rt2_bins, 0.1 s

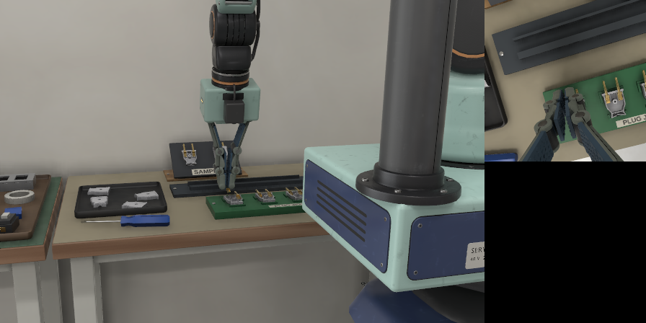R 447 180 904, 22 -1 -98, -3 -100 1, 3. Base. Camera -486 393 1179, 94 -24 -25, -25 -97 1

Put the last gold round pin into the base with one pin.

0 128 128 126 129 129 128 255 128 128 128
